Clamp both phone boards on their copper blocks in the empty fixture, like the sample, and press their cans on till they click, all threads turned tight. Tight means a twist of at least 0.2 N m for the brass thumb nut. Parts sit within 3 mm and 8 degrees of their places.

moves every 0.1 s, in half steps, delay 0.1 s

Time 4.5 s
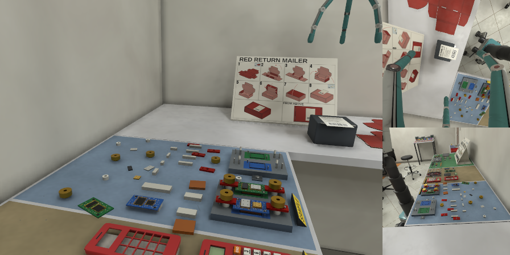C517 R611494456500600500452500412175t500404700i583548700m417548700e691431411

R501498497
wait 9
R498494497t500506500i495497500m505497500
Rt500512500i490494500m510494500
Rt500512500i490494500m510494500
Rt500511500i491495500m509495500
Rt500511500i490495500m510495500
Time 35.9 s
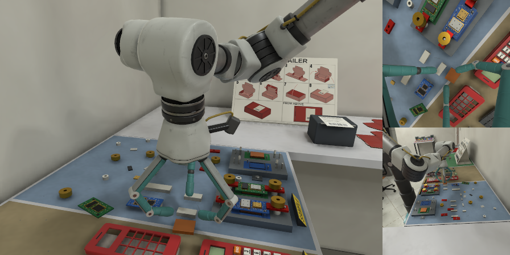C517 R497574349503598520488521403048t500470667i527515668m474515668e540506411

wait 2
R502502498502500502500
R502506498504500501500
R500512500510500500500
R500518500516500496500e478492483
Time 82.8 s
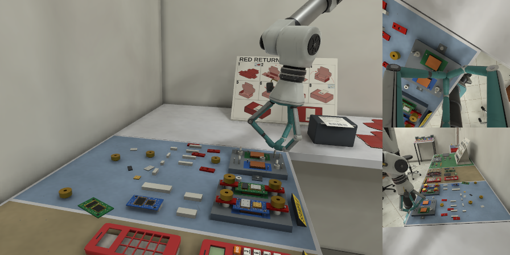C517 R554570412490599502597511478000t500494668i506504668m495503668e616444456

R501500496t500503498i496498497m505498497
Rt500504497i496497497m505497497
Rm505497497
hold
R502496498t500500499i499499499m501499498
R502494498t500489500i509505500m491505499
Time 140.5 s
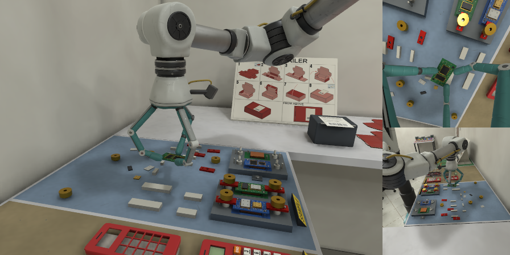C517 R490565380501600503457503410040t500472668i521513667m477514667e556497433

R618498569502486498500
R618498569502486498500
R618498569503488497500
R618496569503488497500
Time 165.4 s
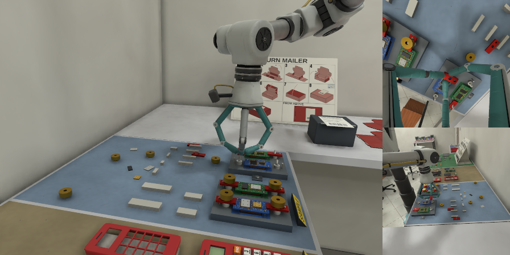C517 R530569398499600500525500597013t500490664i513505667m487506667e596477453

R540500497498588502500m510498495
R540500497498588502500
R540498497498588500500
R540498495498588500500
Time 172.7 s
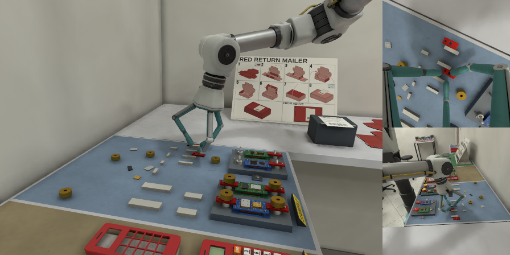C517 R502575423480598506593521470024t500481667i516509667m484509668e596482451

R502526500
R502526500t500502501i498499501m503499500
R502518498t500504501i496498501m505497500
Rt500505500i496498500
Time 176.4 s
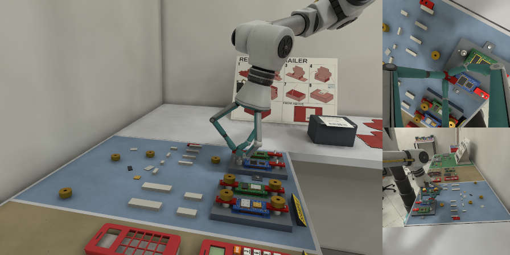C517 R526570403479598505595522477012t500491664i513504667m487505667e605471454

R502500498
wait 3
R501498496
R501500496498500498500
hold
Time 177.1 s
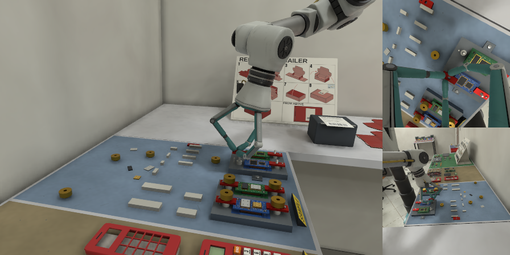C517 R526570403479598505595522477012t500491664i513504667m487505667e605471454

R500504498495498497500
R500506498495498497500
R500508498495498497500
R501510496
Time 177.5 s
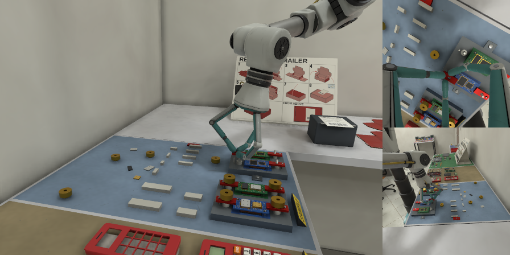C517 R526571402481598502595519477012t500491664i513504667m487505667e605472454

R501510496
hold
hold
hold
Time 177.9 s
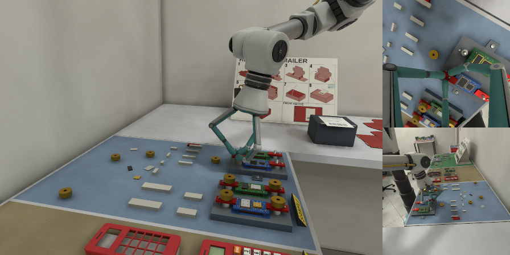C517 R526573402481598501596519477012t500491664i513504667m487505667e605472454

hold
R502500498
R502502498
R502508498
R502512498
hold
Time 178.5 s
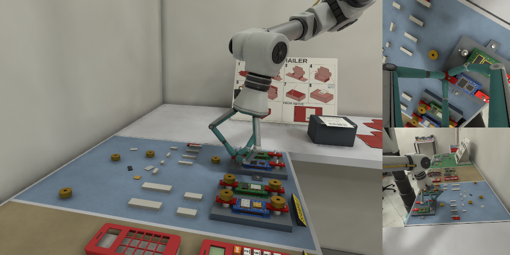C517 R526574402481598501596519477012t500491664i513504667m487505667e605473454

hold
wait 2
Ri493499497m507499497
Rt500496501i496502498m504501498
Rt500493503i501504500m499503500
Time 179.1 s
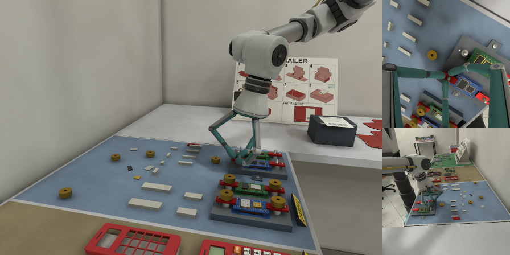C517 R526575402481598501596519477012t500491664i513504667m487505667e605474454

Rt500492503i502505501m498504501
Rm497504501
Ri502502501m498502501
R502494498
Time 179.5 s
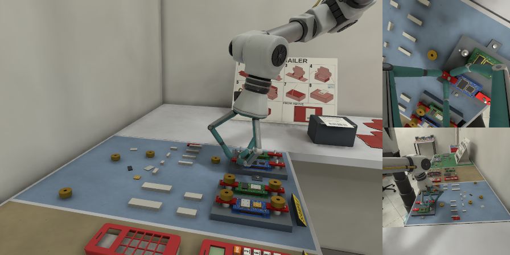C517 R526575402481598501596519477022t500483667i515509667m485508667e605474454

R502490498
R496478501500494500500t500494500i505503500m495502500
R490462509502486498500t500489500i510505500m491505500
R479454523503468497500t500489500i510505500m490506500
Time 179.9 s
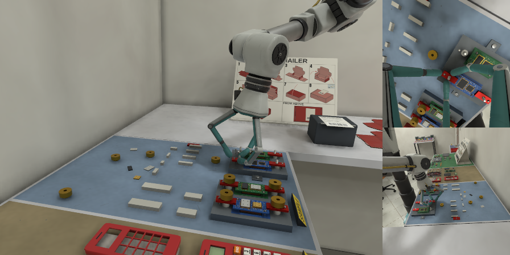C517 R526573402481598501596519479029t500479668i518511668m482510668e605472454

R468458540505448495500t500493500
R459470554507430494500
R453482562506422492500
R449490563507416494500
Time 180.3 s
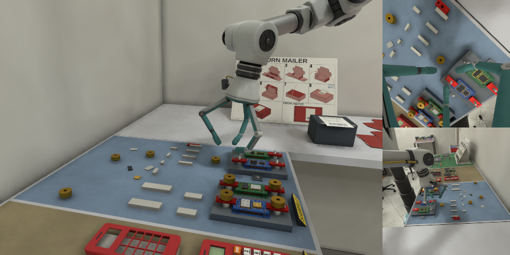C517 R522567408484599499599516502048t500470668i526515668m474515668e604469455

R447496563505414495500
R447498565505414495500
R447498565503414497500e469514497
R449498565502414498500
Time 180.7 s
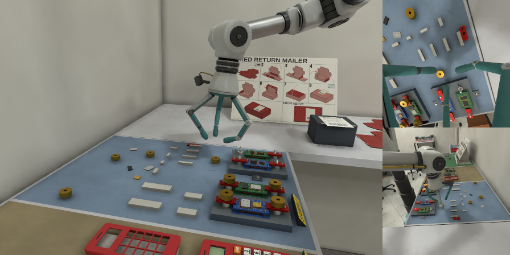C517 R512567420490599495584511553048t500469668i526515668m474515668e599472455

R447496565502414500500
R451502563500416500500
R454508558500420500500
R462522548500434500500
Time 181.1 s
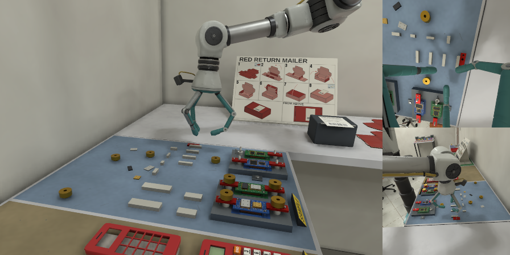C517 R505567430494599492554510583048t500469668i526515668m474515668e594474454

R473536533500452500500
R484540520500470500500
R494532508
R498518502
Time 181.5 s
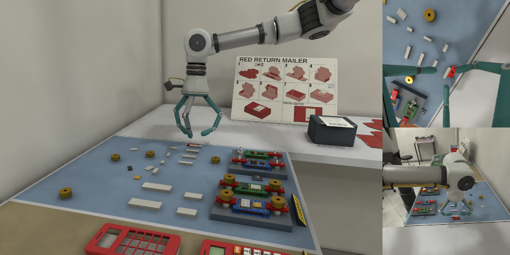C517 R499572437498599489525511596048t500469668i526515668m474515668e588479452

R500508500502498502500
hold
R502500498
hold
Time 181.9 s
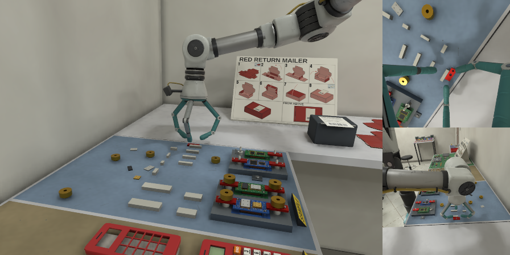C517 R499575437498599490523511597048t500469668i526515668m474515668e587481451

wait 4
R502498498
R502500498498500500500
R503506497497500503500
R503510497495500503500
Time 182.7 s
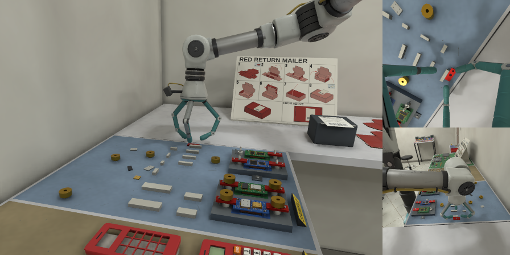C517 R499575437498599490523511597048t500469668i526515668m474515668e587481451

R504514499
R502516500497500503500
R502518498
R502518498t500503500i498499500m502498500
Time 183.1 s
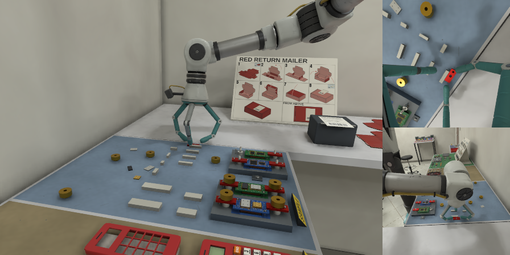C517 R499578437496599487522513597048t500469668i526515668m474515668e588481451

R502512498t500505500i496498500m504497500
R502506498t500505500
Rt500505500i495498500m505498500
R502500498t500501499i497499498m503499498
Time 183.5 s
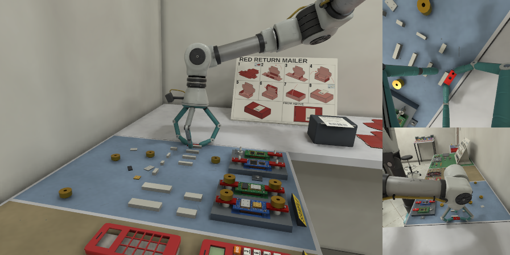C517 R499580437496599487522514597040t500475668i524513668m476513668e588483450

R502498500t500503498i494497497m506497497
Rt500503497i493497496m507497496
R502496500i492497496m508497496
R502496500t500502499
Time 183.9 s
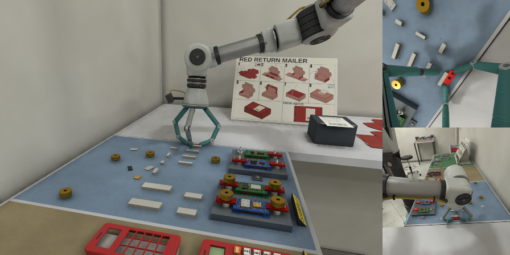C517 R499581438496599487522514597037t500478666i524512667m476512667e588483450

R502496502
hold
R502494502
R502490500
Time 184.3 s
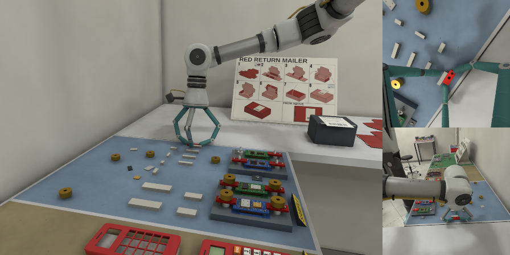C517 R499580438496599487522514596036t500480664i524511667m476511667e588482450

R502486498
R502480498
R502476498
R502472498
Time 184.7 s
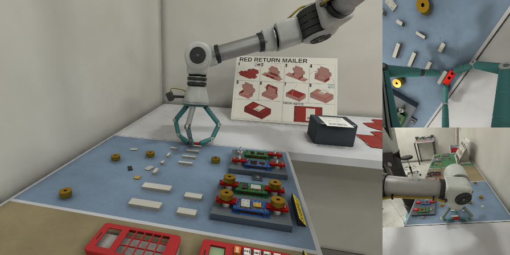C517 R499579438496599487522514597036t500480664i524511667m476511667e588482451

R502474498
R502476498
hold
hold
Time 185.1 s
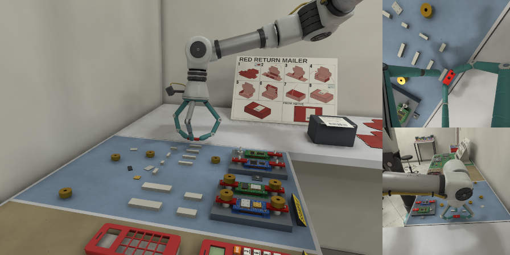C517 R499575438495599487522514597036t500480664i524511667m476511667e589480452

hold
hold
R508490492
R519484483
R540474468
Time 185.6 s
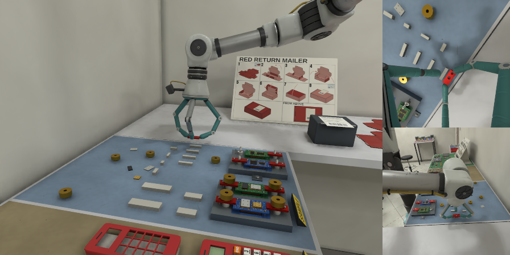C517 R500574438496599487522514597036t500480664i524511667m476511667e589479452

R563468453
R584470438
R599480428498500498500
R605490423
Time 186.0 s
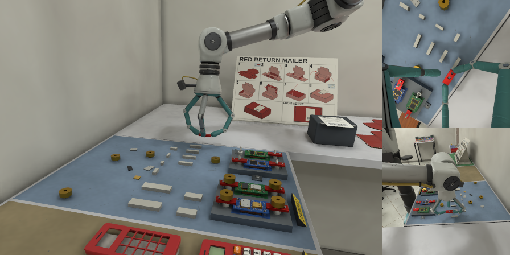C517 R512569429495599487522514597036t500480664i524511667m476511667e599470455

R605496421
R596498427
R580498439500500498500
R554500459
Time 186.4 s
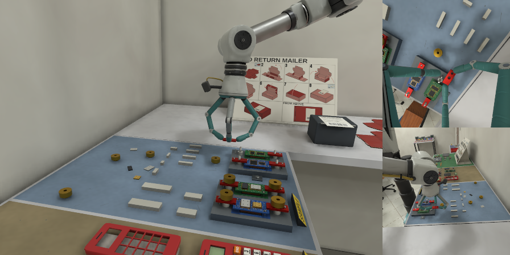C517 R528569417496599487522514596036t500480664i524511667m476511667e607461457

R530502477
R514502489
R505502495
hold
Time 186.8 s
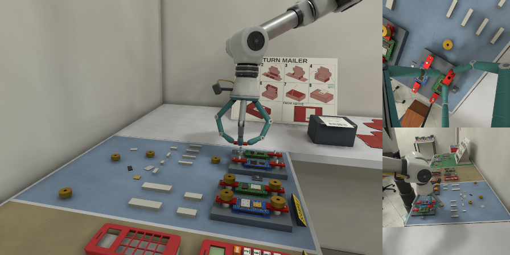C517 R532570415496599486522514596036t500480664i524511667m476511667e608459457

hold
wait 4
R502500498
hold
R503504497
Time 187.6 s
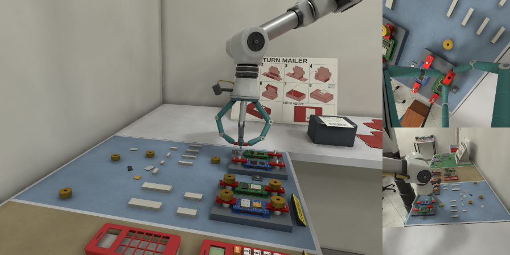C517 R532570415497599486522514596036t500480664i524511667m476511667e608459457

R503506495500498498500
R503508495
R502508498
R502508498
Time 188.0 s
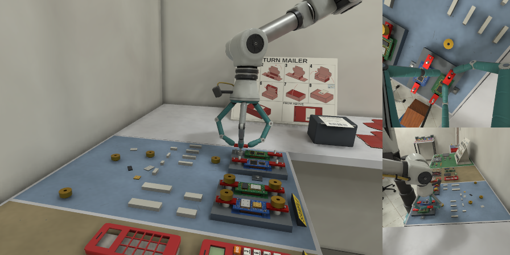C517 R532572414497599486522514597036t500480664i524511667m476511667e607460457

hold
hold
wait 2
R502500498
R502502498
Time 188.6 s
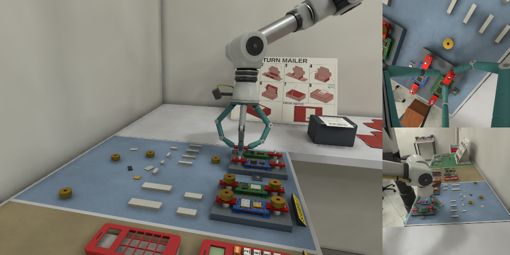C517 R532573414498599486522514597036t500480664i524511667m476511667e607461456

R502508498
R502510498
R501508496
hold
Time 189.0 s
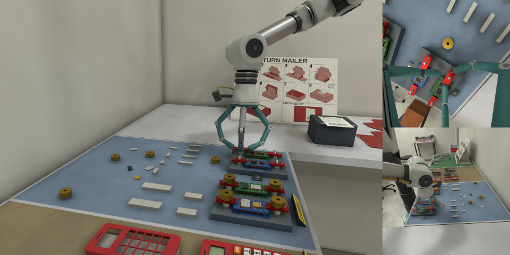C517 R533574415498599486522514597036t500480664i524511667m476511667e607462456

hold
R502498498
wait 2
Rt500499500i493499497m507499497
Rt500496501i496501499m504501499
Rt500492502i500503500m499503500
Rt500492503i502504501m498504501
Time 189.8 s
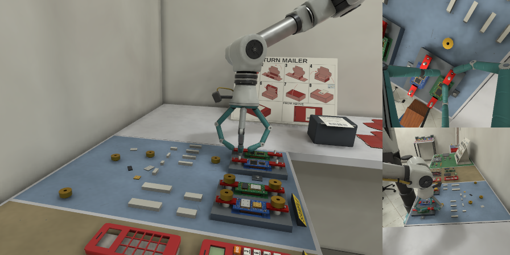C517 R532575414498599486522514597037t500478665i524511667m476511667e607462456

Ri502504501m498504501
Rm498502501
R500494498
R500490498
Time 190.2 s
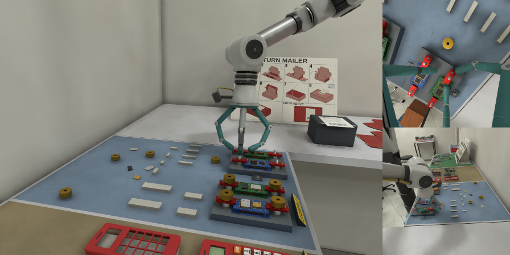C517 R532575414498599486522514597047t500471668i526515668m474515668e607462456

R491476498502498500500t500505500i496497500m504497500
R475460498502494502500
R446452498504488501500i496497500m504497500
R412456500507480503500t500502499i497498499m503499499
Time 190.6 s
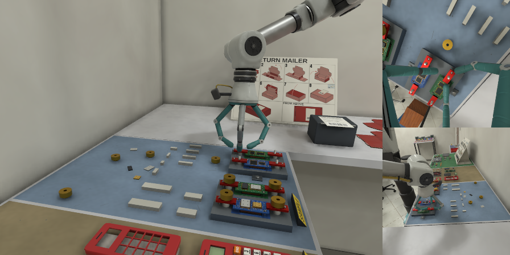C517 R530571415497599487520514597038t500475668i522513668m477513668e606463456

R385470501509474502500t500505498i495497498m506497498
R369484503509470502500t500501500i499500500m501500500
R363492502509468502500t500499501
R361496503510468500500i502501501
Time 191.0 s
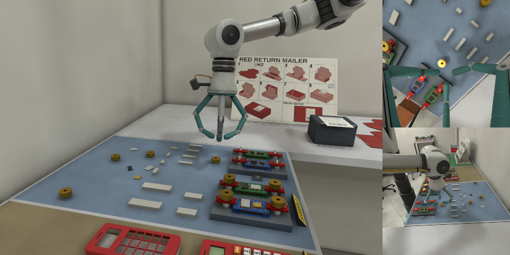C517 R512566416498600490505510599031t500478667i519511667m481511667e592478453

R361496503511468502500
R361496501511468502500
R365500502511468502500
R373508502510470500500
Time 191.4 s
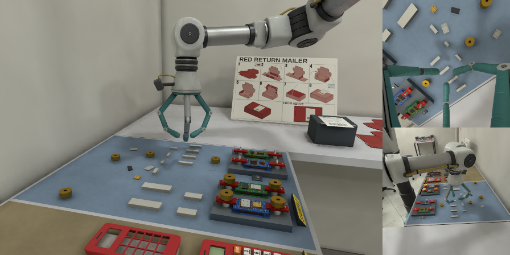C517 R491566417499600494489506599034t500476668i520512667m480512667e576486447

R394520502508476500500
R424536501506482501500
R457540500
R482534500
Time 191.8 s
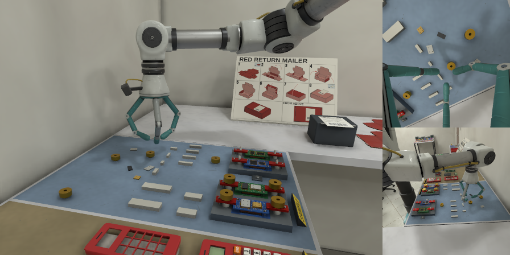C517 R471571418501600499473502596034t500476668i520512667m480512667e557490438

R494520499
R500510498
hold
hold
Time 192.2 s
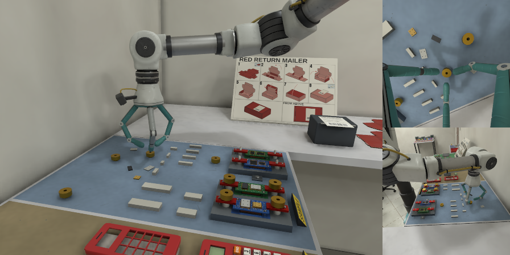C517 R469574418500600499472501596034t500476668i520512667m480512667e556491437

hold
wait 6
R502496500
hold
hold
